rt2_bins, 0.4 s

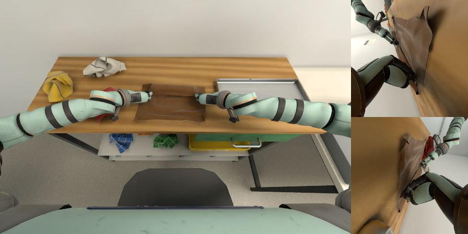R 489 -117 867, 77 4 -64, -3 100 2, 0, tips 13 37 103, 18 46 105, 3 45 104. L 498 133 867, 77 -1 -64, 0 100 -1, 0, tips 14 -37 102, 18 -48 105, 4 -44 103. Base. Head 0 55. Camera 126 0 1353, 47 0 -88, 0 -100 0

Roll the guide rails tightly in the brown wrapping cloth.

0 125 130 136 128 108 129 255 128 128 128 128 128 128 128 128 128 124 124 137 128 107 128 255 128 128 128 128 128 128 128 128 128 128 128 128 128 128
